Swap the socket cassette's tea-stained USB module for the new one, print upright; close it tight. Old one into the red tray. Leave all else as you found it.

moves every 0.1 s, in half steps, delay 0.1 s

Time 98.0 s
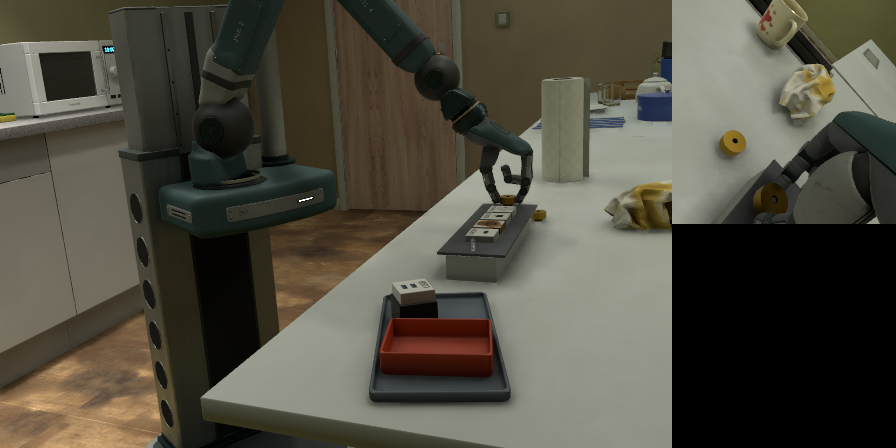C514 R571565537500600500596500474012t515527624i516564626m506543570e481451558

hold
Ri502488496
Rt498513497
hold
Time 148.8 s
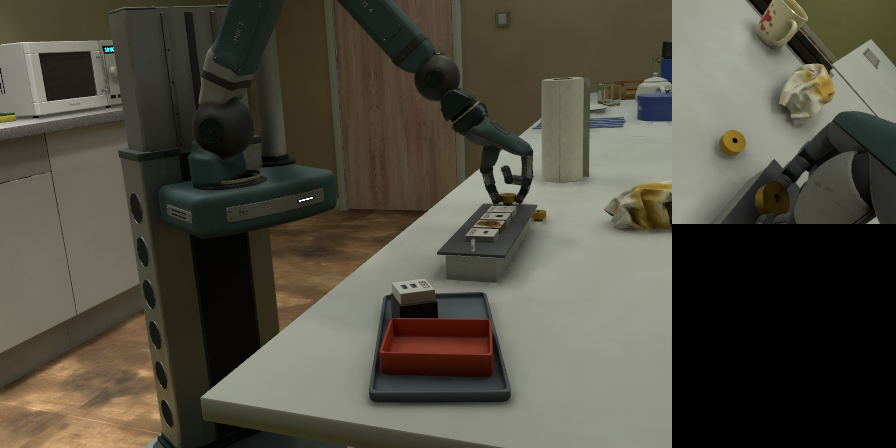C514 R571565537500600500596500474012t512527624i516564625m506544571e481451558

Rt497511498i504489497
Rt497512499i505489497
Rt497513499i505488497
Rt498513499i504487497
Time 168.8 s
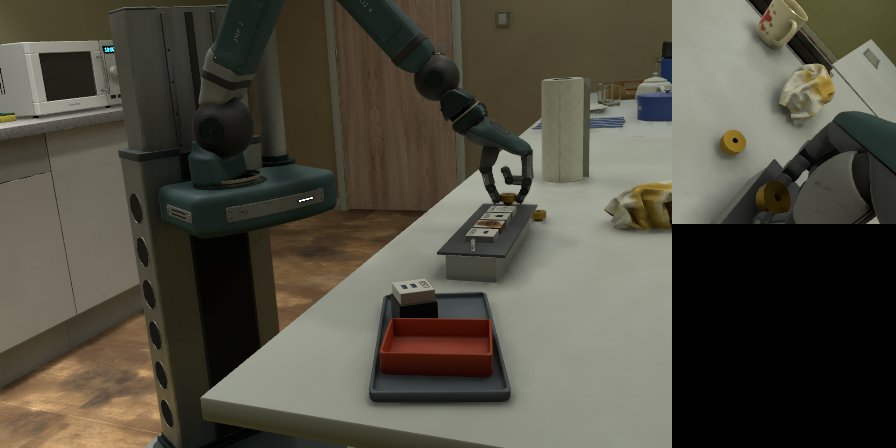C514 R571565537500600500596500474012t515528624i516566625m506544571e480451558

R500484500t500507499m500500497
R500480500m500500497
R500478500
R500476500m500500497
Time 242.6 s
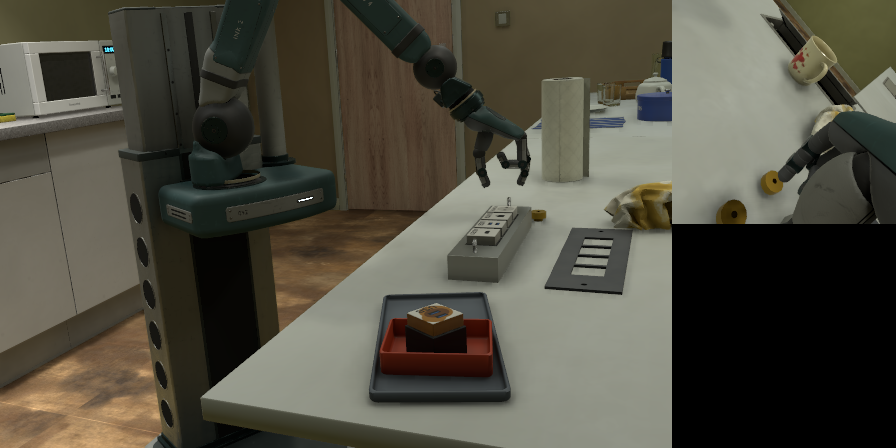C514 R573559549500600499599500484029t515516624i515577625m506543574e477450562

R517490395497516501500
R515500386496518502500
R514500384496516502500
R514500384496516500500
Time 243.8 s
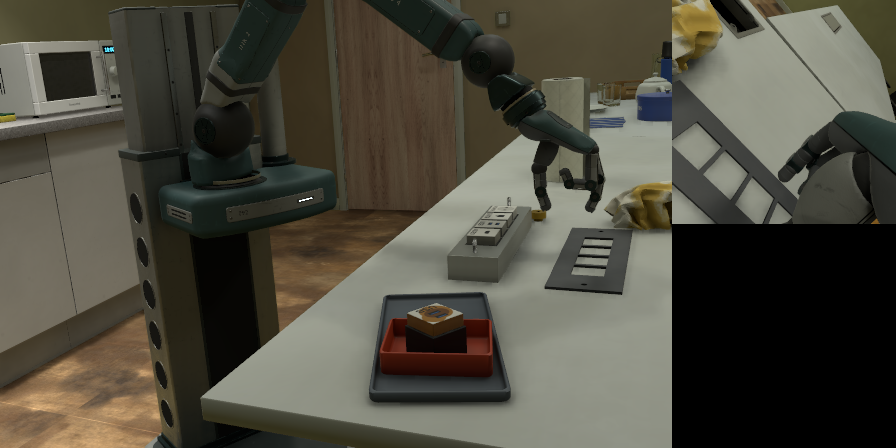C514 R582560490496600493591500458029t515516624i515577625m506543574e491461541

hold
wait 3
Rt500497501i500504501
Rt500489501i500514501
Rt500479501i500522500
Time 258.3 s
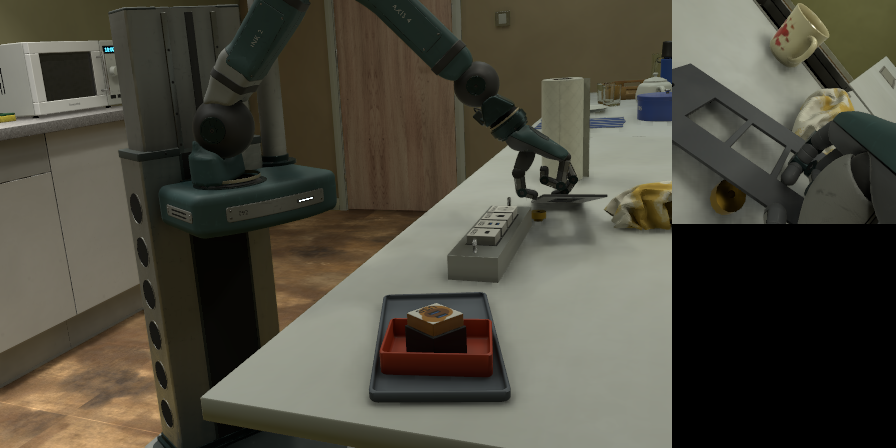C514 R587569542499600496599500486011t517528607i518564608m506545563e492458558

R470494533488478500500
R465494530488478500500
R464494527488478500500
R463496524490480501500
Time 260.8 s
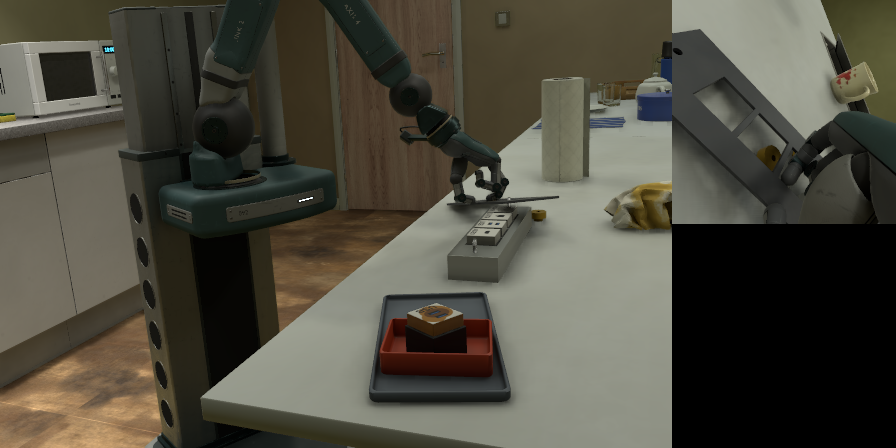C514 R562572550504597475598500518012t517528608i518564608m506545563e479450562

Rt500503499i501496498
Rt500499500i500501500
R498502499t500496500i500504500
Rt499494500i499506500
Rt499493501i498509500m500499505
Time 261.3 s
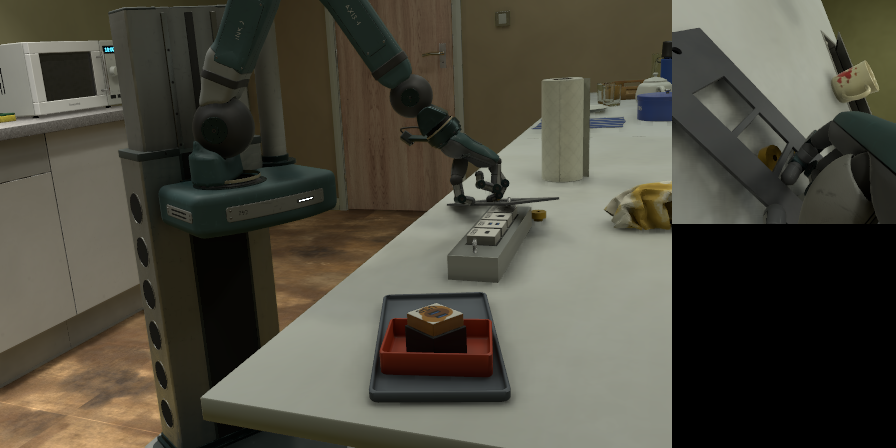C514 R562572550504597475598500518015t517526608i518566608m506545563e479450562

Rt500497499m500498507
Rt500500499i499503500m500499508
R500498500m500500506
R500486500m500500505
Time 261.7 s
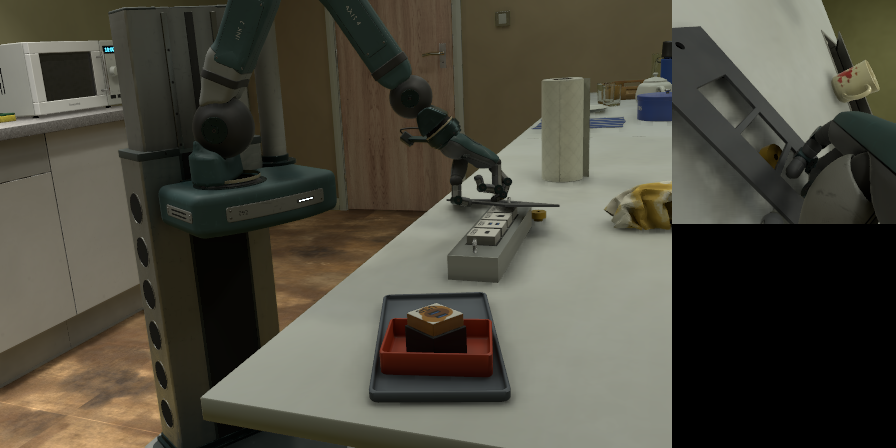C514 R562572550504597475598500518022t517521607i516573608m506543570e479450562

R500474500i500499500
R500464500
R500462500
R500458500
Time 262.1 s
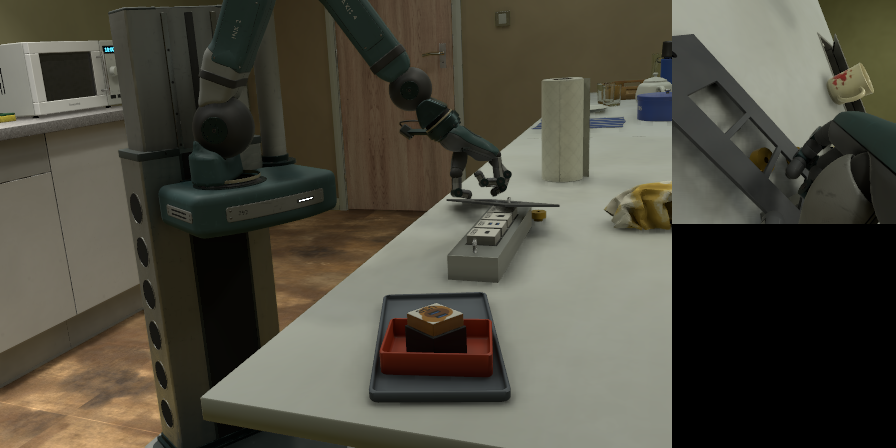C514 R562567550504597475598500518020t517522607i517572608m506543574e474448563

R500458500
R500464500
R500472500
R500484500
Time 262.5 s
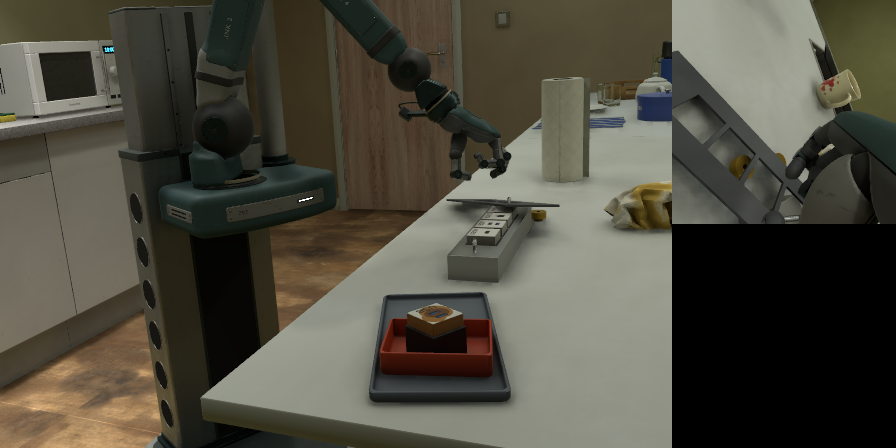C514 R562559550504597475598500518020t517522607i517572608m506543574e468447564

hold
hold
hold
Rt500499501i500502501m500500501
Rt501490509i499515505m499505512
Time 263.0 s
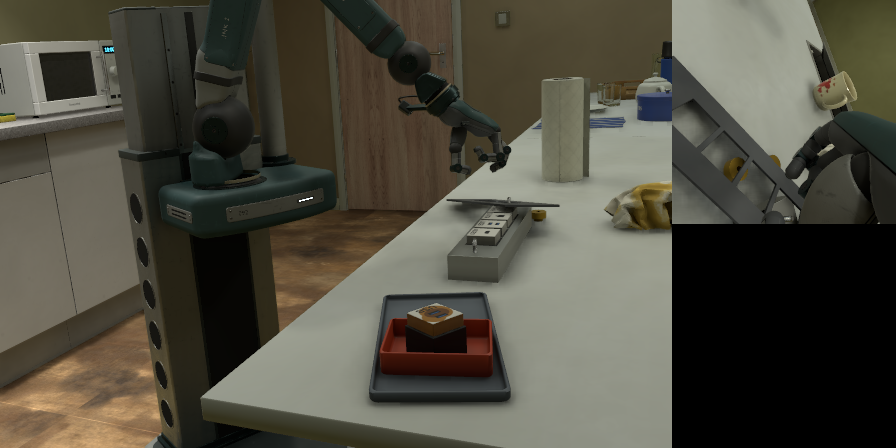C514 R562558550504597475598500518021t517522607i517572608m506543574e468446564

Rt501472514i501537506m498525534
Rt500455507i503548500m497565539
Rt496453493i505542493m499579522
Rt495466486i504525492m500561503
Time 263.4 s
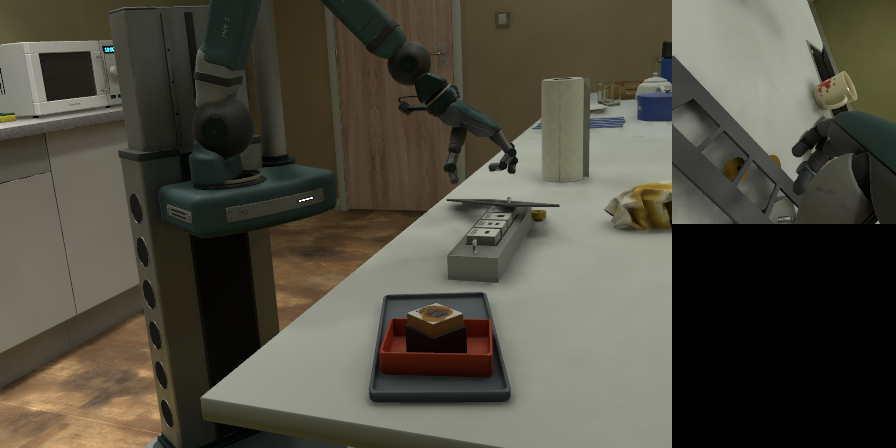C514 R562558550504597475598500518096t517481618i519619612m504597617e468446564

R500498500t498484489m501529493
Rt501494495m500512495
Rt502498497
R503504502501500498500t501507507i501488510m500491509
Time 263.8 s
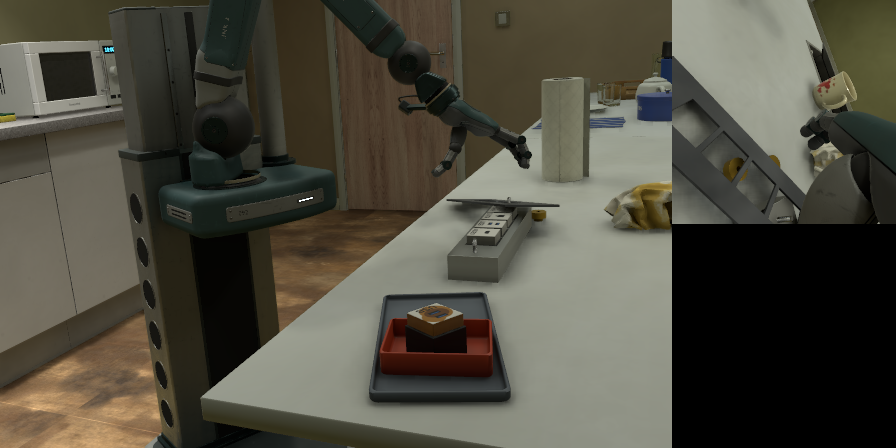C514 R562557550504597475598500518096t515464607i521630607m504629609e467446564

R513510506t500512509
R525516513502500497500i500487510m500487510
R533522519503500495500t500510506m500494504
R534522521504500493500i500494504m500494504
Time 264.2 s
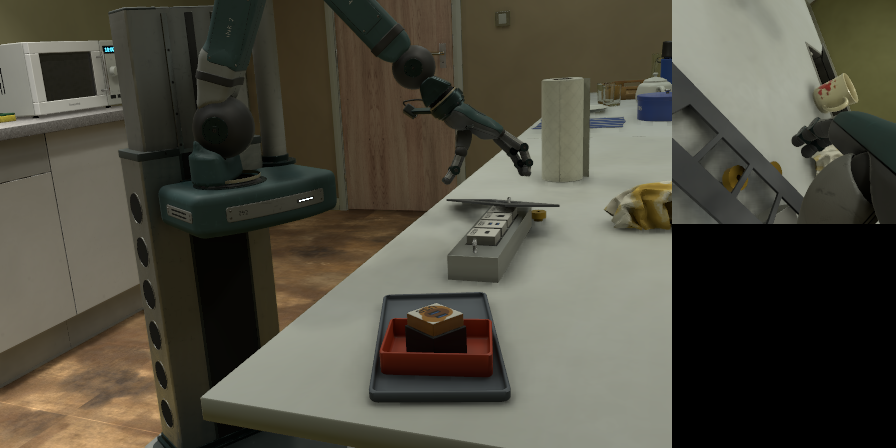C514 R567560552506597476598498518096t515476616i521616618m504616620e473448564

R527518517503500495500i500495503m500496502
R517512511502500497500t500503501
Rt500499500i500497501m500498500
R503500502t500503500i500493502m500496501
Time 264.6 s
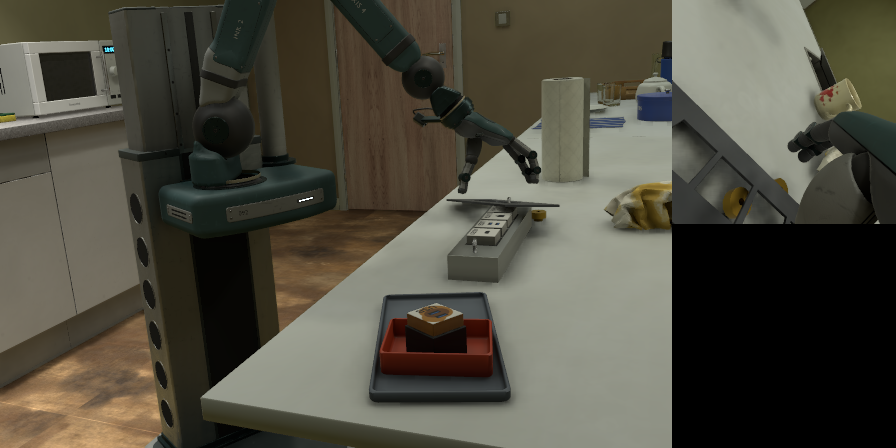C514 R571563555509597478598495518096t515481619i521612621m504612622e477450564

Rt500499500i500501500m500500501
Rt500502500i500502499m500501500
R499506502t500501501i500503499m500501500
R499518502t500509503i500495501m500497500
R500530500t500502501i500499501m500499501
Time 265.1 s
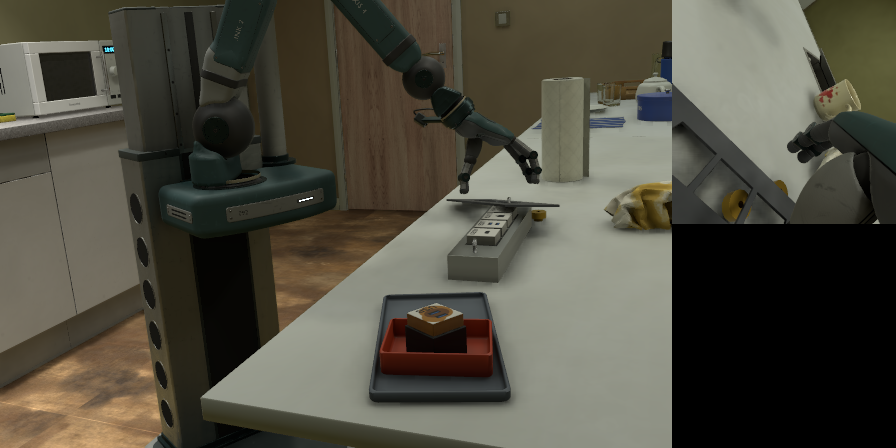C514 R571564555509597478598495518096t515482620i521611621m504612622e478450564

R500536500t500509502i500494502m500496501
R500534500t500514503i500491503m500494501
R499532502t500497500i500501500m500501500
R499526502t500499500i500501500m500501500
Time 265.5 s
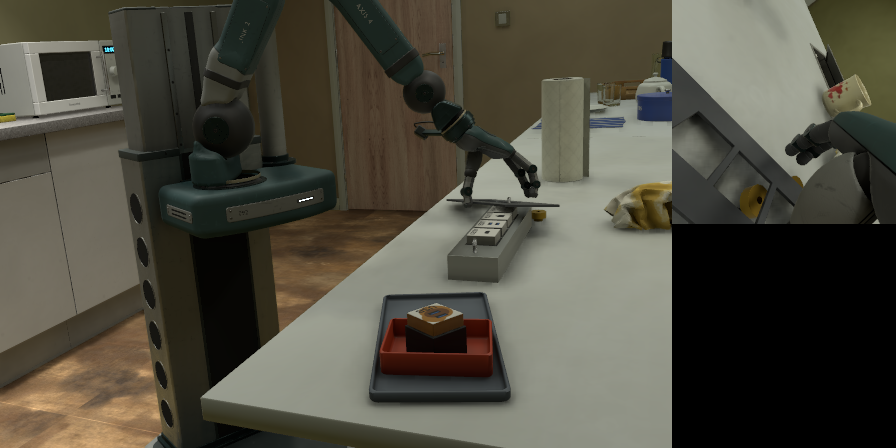C514 R571572555509597478598495518096t515494623i521603624m504607623e484452563

R500524500t500490498i500507498m500504500
R500516500i500503499
R500508500
hold
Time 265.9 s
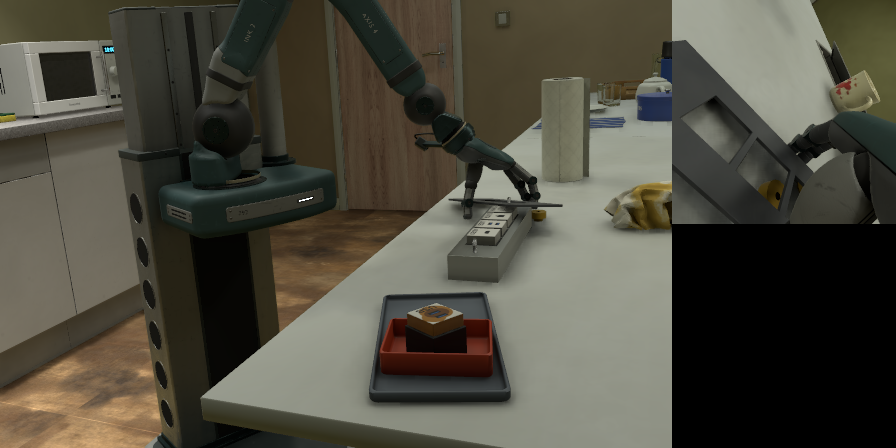C514 R571575555509597478598495518096t515485621i521609622m504610623e486454563

Rt500504502i500495503m500494502
R500500500t500512503i500489503m500488502
Rt500513503i500488503m500488502
Rt500506501i500502499m500488500
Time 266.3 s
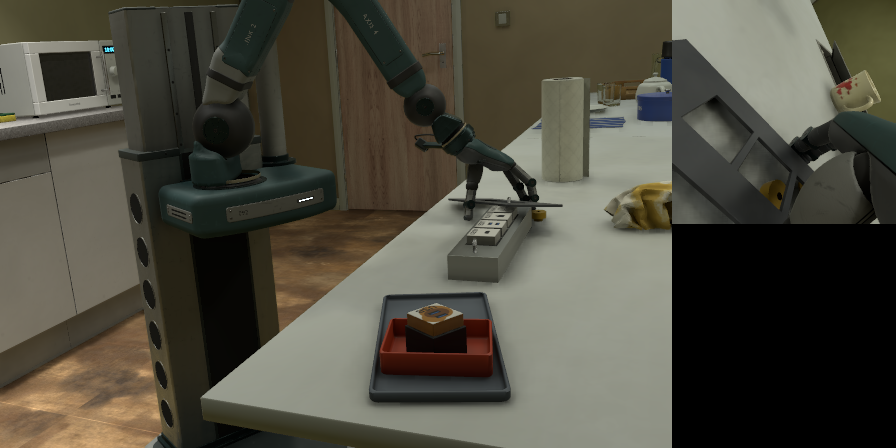C514 R571575555509597478598495518093t515493624i521602624m504599625e486454563

Rt500495498i500496501m500499500
Rt500501500i500490502m500501500
Rt500511502i500482503m500499500
Rt500520504i499484503m500495501
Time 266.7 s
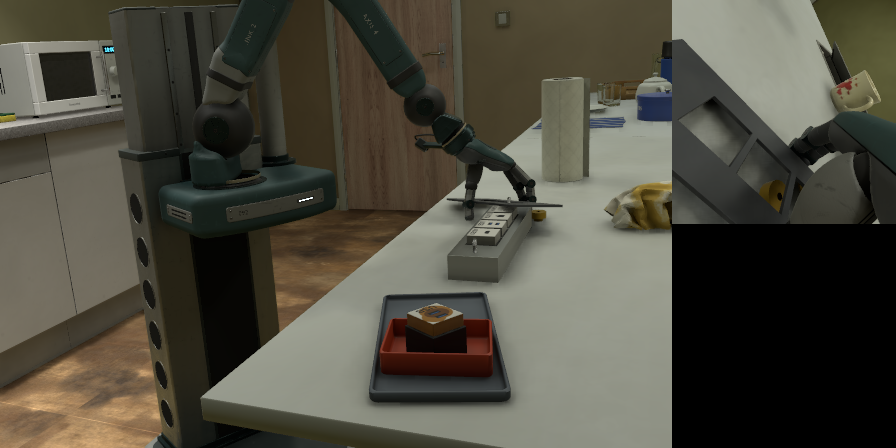C514 R571575555509597478598495518092t515491623i521598625m504598625e486454563

Rm500495500
R498500499t501524504i499479501m500489500
Rt501523503i500477500
R497500498500502500500
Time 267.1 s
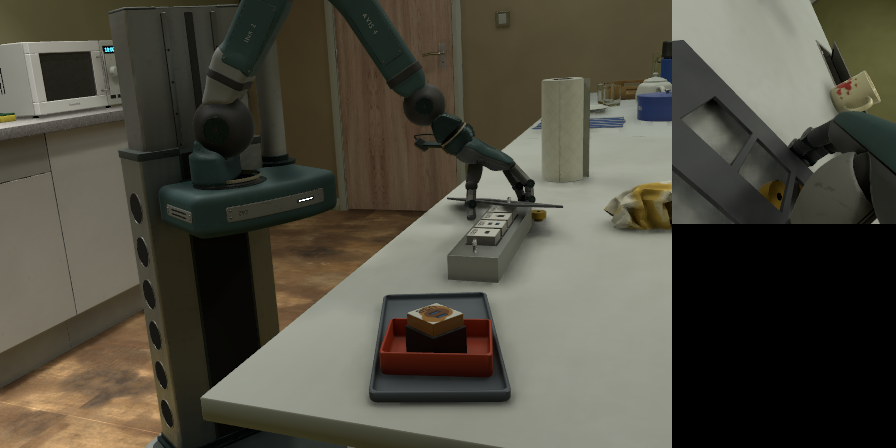C514 R571575555509597478598495518088t515493624i521597625m504595626e486454563

Rm500491500
hold
hold
R500490500
R498482499
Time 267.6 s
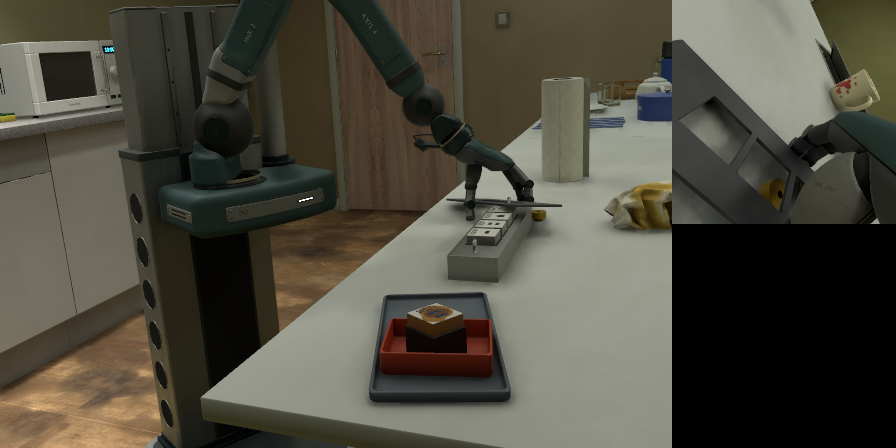C514 R570575555509597478598495517087t515494624i522597624m504595626e485453563

R500476500
R500478500
R500474500
R500472500t502522503i499480501
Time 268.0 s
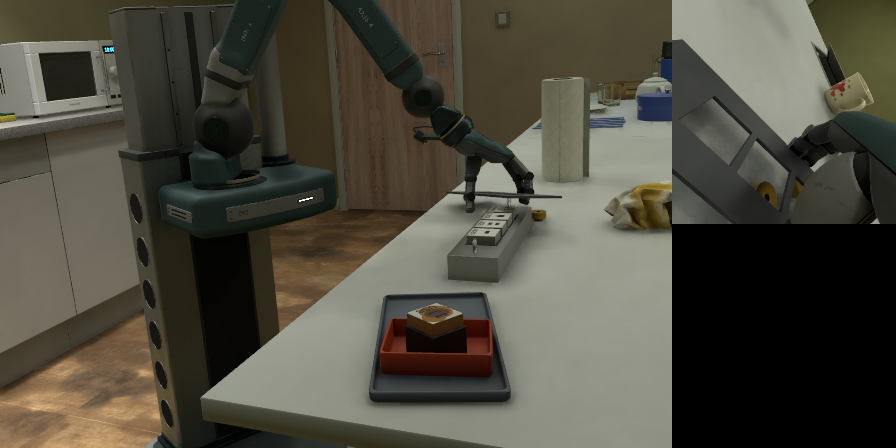C514 R570570555509597478598495517087t515494624i522597624m504595626e482452564

R500468500
R500468500
R500476500
hold
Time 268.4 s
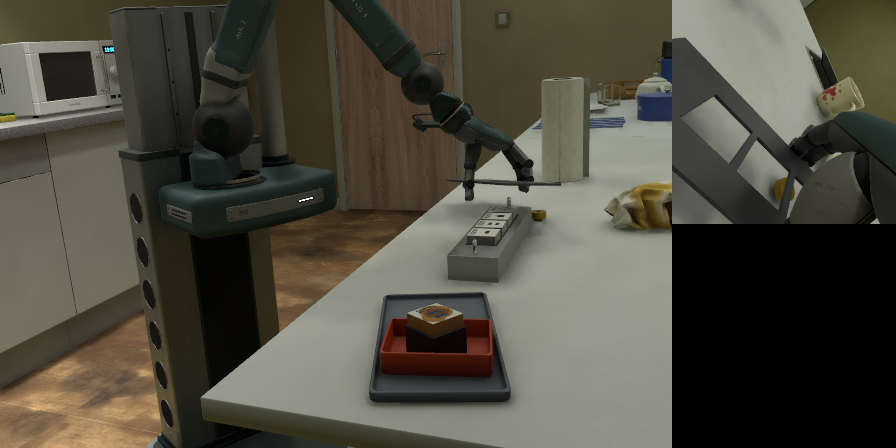C514 R570564555509597478598495517087t517493624i521597624m504594626e478450564

hold
hold
R496500488501506498500
R492500471504510498500t499522503
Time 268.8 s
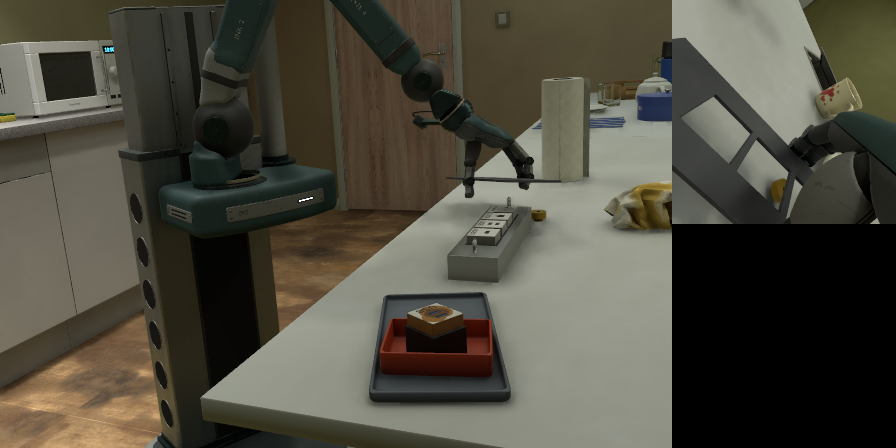C514 R570564554509597479599495516087t517493624i521597624m504594626e477450564

R486500451504518498500
R482500434505522496500
R480500416506528494500
R475500404506532494500
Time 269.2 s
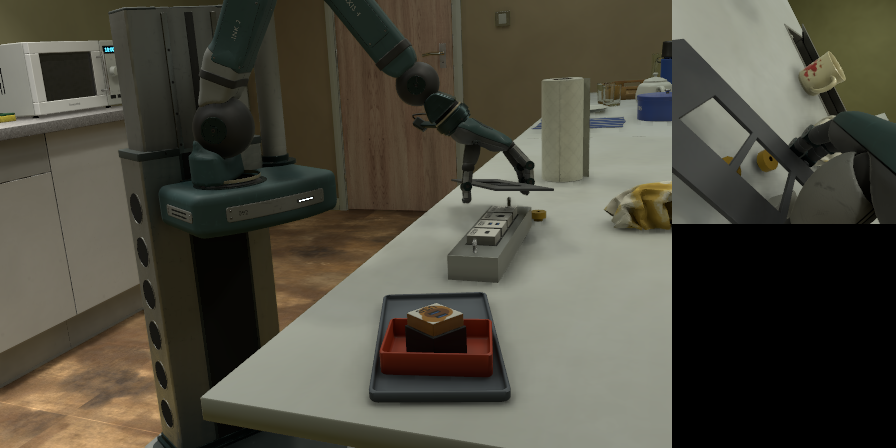C514 R567565542509598481600491501088t516493624i521597624m504594626e476449561

R474500399509534494500
R473500397507536493500
R473500397507534493500
R473500400506532494500
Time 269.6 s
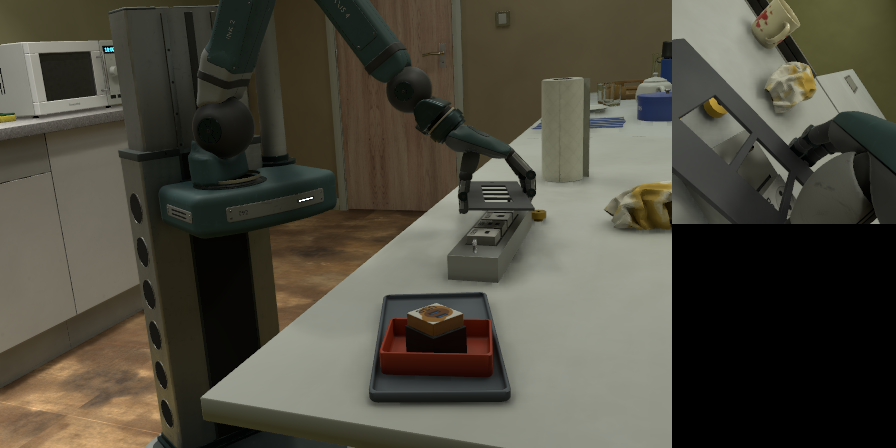C514 R562565523509598485596487476088t516493624i521597624m504594626e475450556

R477500412504528493500
R480502426503522495500
R484506450502516497500
R489510469501510498500
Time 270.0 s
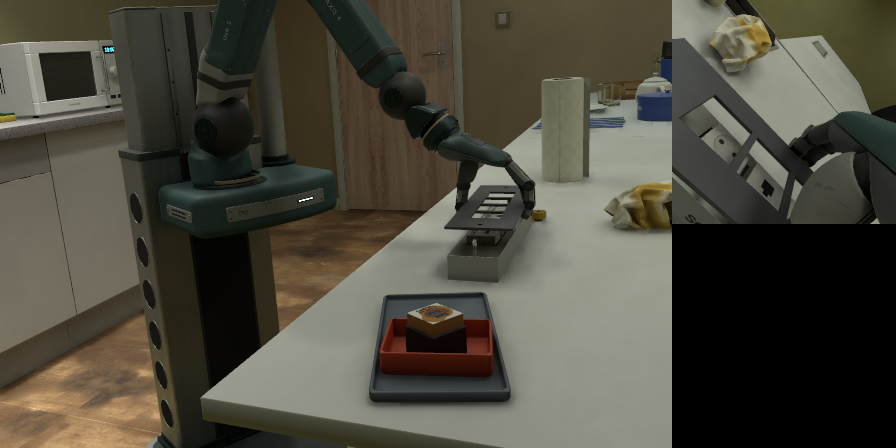C514 R559566508510599486591485461088t516493624i521597624m504594626e476451551

hold
R497502493
hold
hold
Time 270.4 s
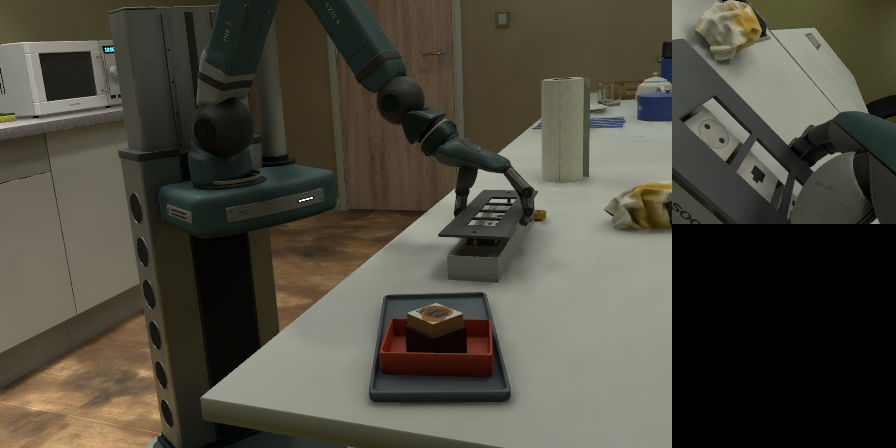C514 R558567507510598486590485459088t516493624i521597624m504594626e476451550

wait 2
R500500500
hold
R500502500
R500502500501502498500
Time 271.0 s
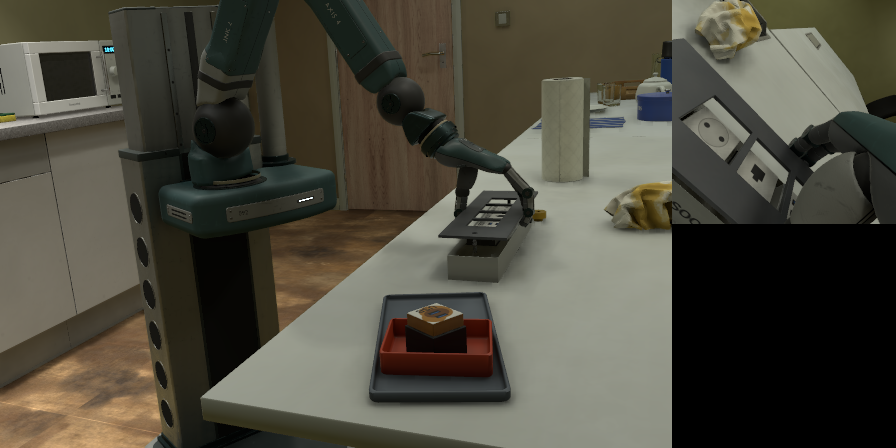C514 R558567506510598486590485459088t516493624i521597624m504594626e477451550

R500504500
R500508500
R500510500
R500510500t500521503i499479501
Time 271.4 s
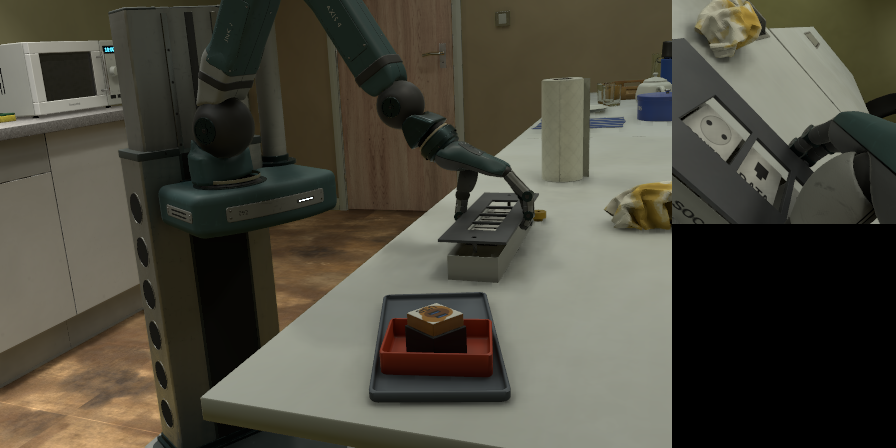C514 R558569506511598486589484458088t516493624i521597624m504594626e478452549

R500510500
R500510500
R500512500
R500516500
